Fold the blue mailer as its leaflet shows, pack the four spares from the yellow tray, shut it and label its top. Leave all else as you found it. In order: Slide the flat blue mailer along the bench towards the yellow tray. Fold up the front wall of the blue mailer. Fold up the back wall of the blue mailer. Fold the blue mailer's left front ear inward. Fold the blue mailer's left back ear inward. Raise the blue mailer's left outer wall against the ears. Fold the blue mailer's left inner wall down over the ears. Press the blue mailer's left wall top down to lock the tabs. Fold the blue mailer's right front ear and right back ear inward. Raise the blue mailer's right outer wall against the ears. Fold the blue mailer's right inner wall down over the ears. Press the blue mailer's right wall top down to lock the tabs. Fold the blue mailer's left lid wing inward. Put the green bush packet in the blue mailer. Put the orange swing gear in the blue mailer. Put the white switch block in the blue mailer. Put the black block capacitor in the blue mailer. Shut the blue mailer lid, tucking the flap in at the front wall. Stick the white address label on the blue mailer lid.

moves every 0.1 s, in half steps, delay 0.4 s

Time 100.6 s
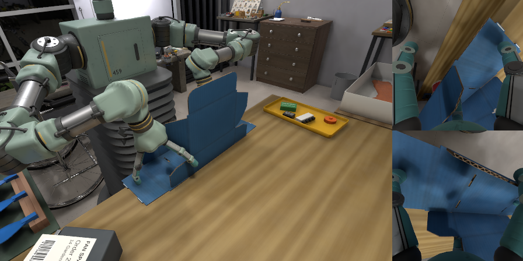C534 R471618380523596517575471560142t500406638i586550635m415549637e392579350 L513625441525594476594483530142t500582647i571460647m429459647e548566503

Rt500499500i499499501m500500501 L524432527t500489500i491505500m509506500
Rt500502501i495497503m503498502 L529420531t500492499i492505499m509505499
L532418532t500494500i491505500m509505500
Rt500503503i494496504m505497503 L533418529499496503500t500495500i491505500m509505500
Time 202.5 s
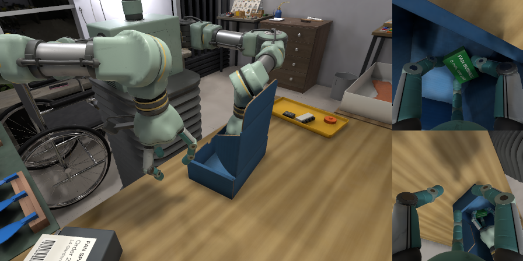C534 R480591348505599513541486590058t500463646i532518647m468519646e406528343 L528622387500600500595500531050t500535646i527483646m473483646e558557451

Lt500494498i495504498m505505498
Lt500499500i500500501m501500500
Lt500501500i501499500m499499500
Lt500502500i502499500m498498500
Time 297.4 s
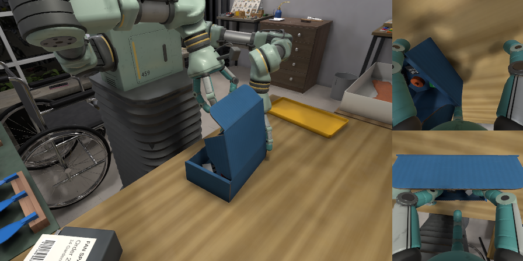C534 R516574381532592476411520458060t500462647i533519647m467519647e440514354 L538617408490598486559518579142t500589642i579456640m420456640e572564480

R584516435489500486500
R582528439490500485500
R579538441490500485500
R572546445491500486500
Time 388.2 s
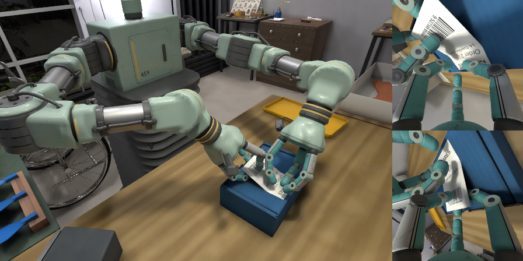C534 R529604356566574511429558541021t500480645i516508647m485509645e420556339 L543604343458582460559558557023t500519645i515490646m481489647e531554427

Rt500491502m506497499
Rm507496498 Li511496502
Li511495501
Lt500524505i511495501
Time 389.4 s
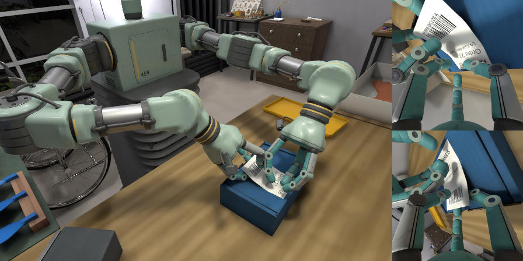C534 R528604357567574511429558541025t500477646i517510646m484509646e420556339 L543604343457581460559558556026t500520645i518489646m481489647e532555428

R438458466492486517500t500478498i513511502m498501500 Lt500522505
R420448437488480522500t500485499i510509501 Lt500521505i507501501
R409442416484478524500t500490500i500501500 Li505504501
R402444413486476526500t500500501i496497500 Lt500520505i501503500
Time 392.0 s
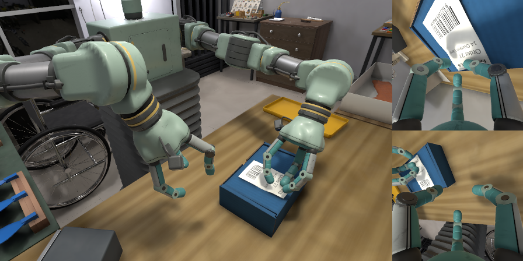C534 R493586333539591511408538512060t500462647i533519647m467519647e401538340 L542603342459582460559557557029t500523647i520489647m481489647e531554427

L475490532t500491498
L470496535t500487497
L469498534t500488497
L469500529t500493498
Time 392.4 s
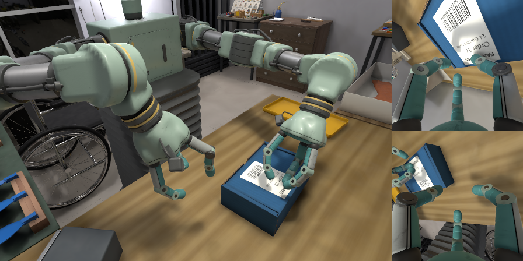C534 R493586333539591511408538512060t500462647i533519647m467519647e401538340 L541599342459582460559557557038t500537651i520489647m481489647e537553431

L473510524
L480522520
L490534514
L496538509
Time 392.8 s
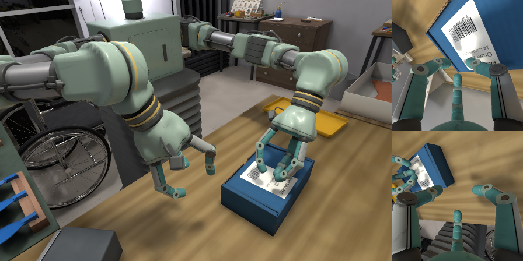C534 R493586333539591511408538512060t500462647i533519647m467519647e400538340 L537599347459582460559557557029t500524648i520489647m481489647e548558440

L497532507
L498520504t500501500
hold
Lt500507503
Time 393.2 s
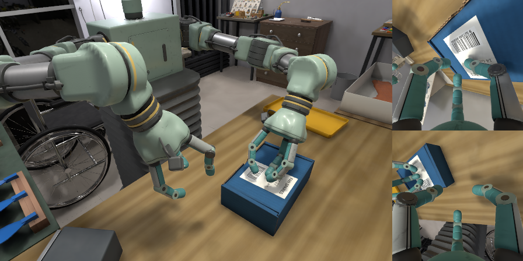C534 R493586333539591511408538512060t500462647i533519647m467519647e400538340 L535603349459582460559557557028t500521647i520489647m481489647e550562443

Lt500509504
Lt500511505
Lt500513505
Lt500514505
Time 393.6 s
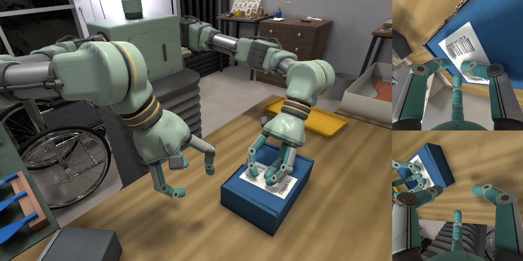C534 R493586333539591510408538512060t500462647i533519647m467519647e401538340 L535605350459582460559557557024t500515643i520489647m481489647e550563443

L497498502t500515506
L497484502t500516506
L497470502t500516506
L498462504t500515505
L485464517t500511503
L461474539t500504500
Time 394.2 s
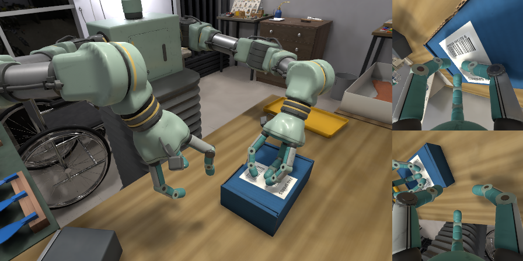C534 R493586333539591511408538512060t500462647i533519647m467519647e401538340 L535604349459582460559557557026t500519646i520489647m481489647e550562443

L450492548t500492498
R499496503 L457512541t500490497
L476530525t500491497
L489542512
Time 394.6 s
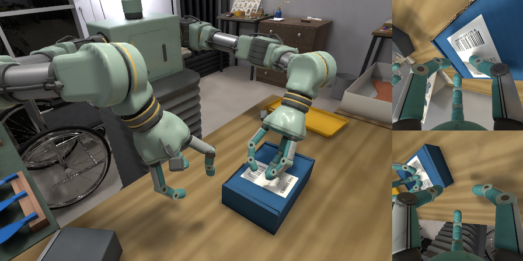C534 R493586333539591511408538512060t500462647i533519647m467519647e401538340 L533599351459582460559557557036t500533650i520489647m481489647e552560444

L496540505t500498499
L498528504
L498518504
Lt500506503
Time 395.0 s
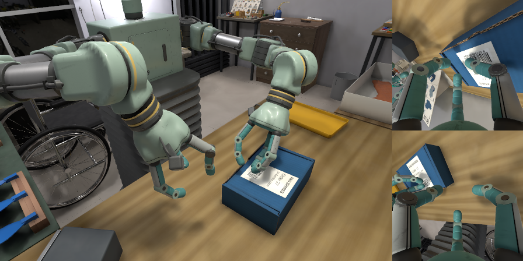C534 R493586333539591510408538512060t500462647i533519647m467519647e400538340 L528603356459582460559557557029t500523647i520489647m481489647e556564449

Lt500508504
Lt500511505
Lt500513506
Lt500514506
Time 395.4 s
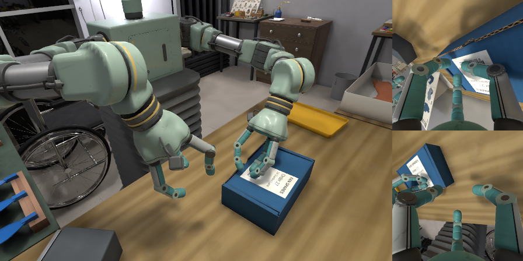C534 R493586333539591510408538512060t500462647i533519647m467519647e401538340 L528606356459582460559557557023t500515643i520489647m481489647e556566450

L498504501t500515506
L496492500t500516506
L494476499t500517506
L496462500t500517506
L503452508t500515504
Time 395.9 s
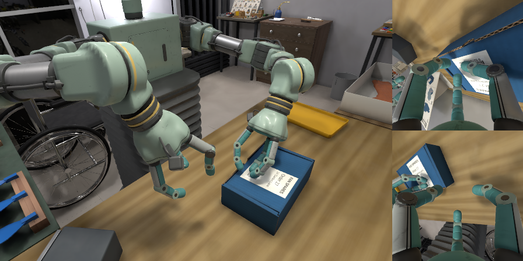C534 R493586333539591510408538512060t500462647i533519647m467519647e401538340 L528605356459582460559557557024t500516644i520489647m481489647e556566449

L521454534502500499500
L541458561502498496500t500496499
L565462591504496495500t500490497
L579464613506494494500t500489497
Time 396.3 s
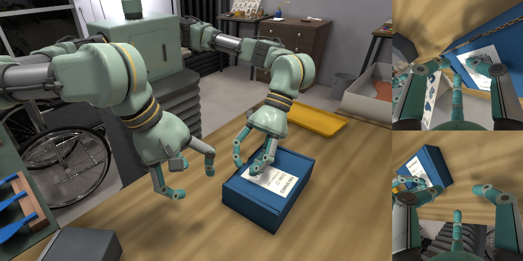C534 R493586333539591511408538512060t500462647i533519647m467519647e401538340 L527601355459582460559557557035t500532650i520489647m481489647e556563449

L588462624508494495500
L588462629508494495500t500497499
L588462629507496493500
L586464625507496493500
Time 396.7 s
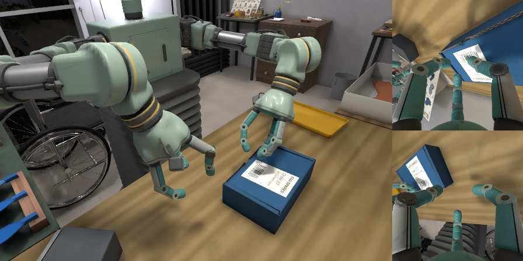C534 R493586333539591511408538512060t500462647i533519647m467519647e401538340 L536595367462584461559555559030t500525648i520489647m481489647e563559459

L580466615507496493500
L566470598507496496500
L543480565
hold
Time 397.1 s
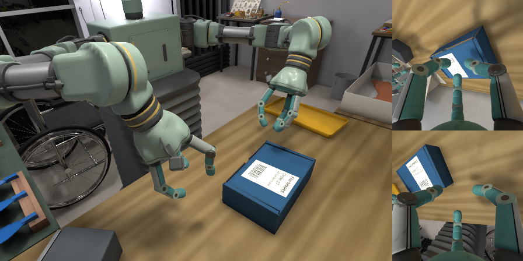C534 R493586333539591511408538512060t500462647i533519647m467519647e400538340 L550589387466587463560550563029t500523647i520489647m481489647e572554478

hold
hold
hold
hold
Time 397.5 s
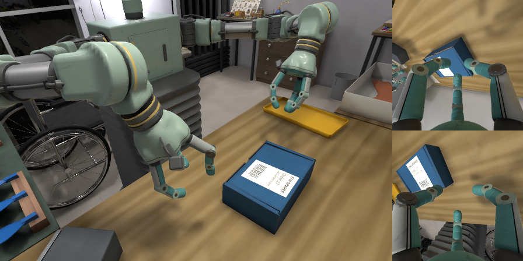C534 R493586333539591510408538512060t500462647i533519647m467519647e400538340 L560586399468588465559547565029t500523647i520489647m481489647e575551488

hold
L500496500
hold
hold
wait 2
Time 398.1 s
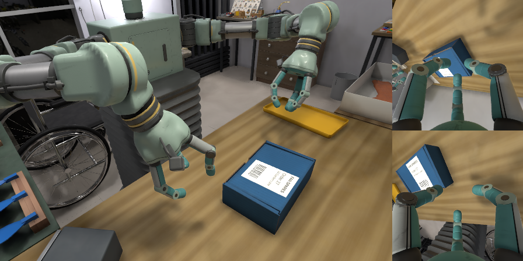C534 R493586333539591511408538512060t500462647i533519647m467519647e401538340 L560586399468588465559547565029t500523647i520489647m481489647e575551488

hold
hold
hold
hold
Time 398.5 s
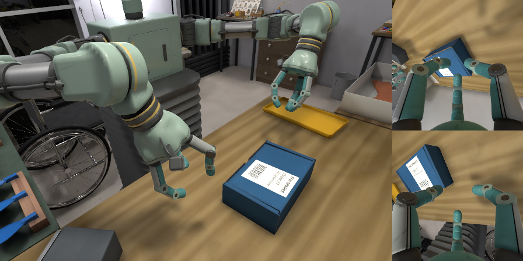C534 R493586333539591511408538512060t500462647i533519647m467519647e401538340 L560586399468588465559547565029t500523647i520489647m481489647e575550488

hold
hold
hold
hold
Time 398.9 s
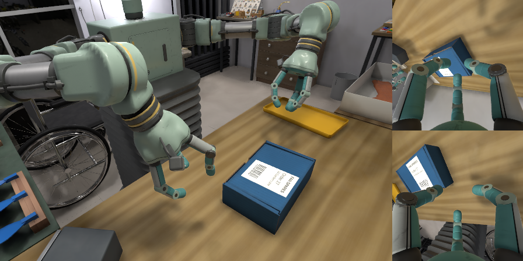C534 R493586333539591511408538512060t500462647i533519647m467519647e400538340 L560586399468588465559547565029t500523647i520489647m481489647e575550488

hold
hold
hold
hold
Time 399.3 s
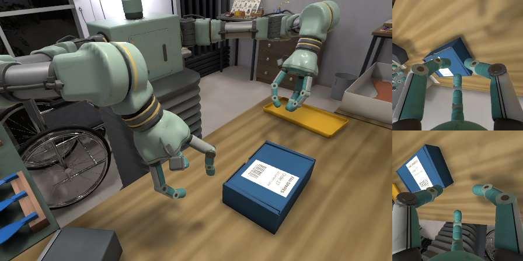C534 R493586333539591511408538512060t500462647i533519647m467519647e400538340 L560586399468588465559547565029t500523647i520489647m481489647e575550488

done
